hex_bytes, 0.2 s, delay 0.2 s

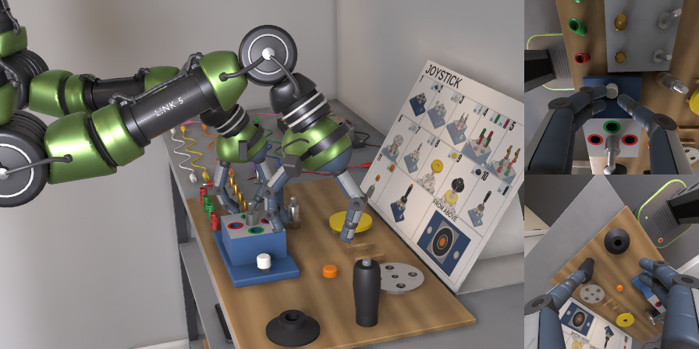R 45 427 867, -7 100 3, -92 -7 38, 76, tips 0 -47 146, 12 46 147, -12 46 147. L -63 527 1164, -3 100 -1, 99 3 11, 14, tips 0 17 146, 12 -15 146, -12 -15 146. Base. Camera 601, -2 37 93, 100 6 0

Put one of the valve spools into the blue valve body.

8037FD7FC80080080063E8008008008008008008008008008C492B78B8307785D7E08800800800800800800800800800800800800
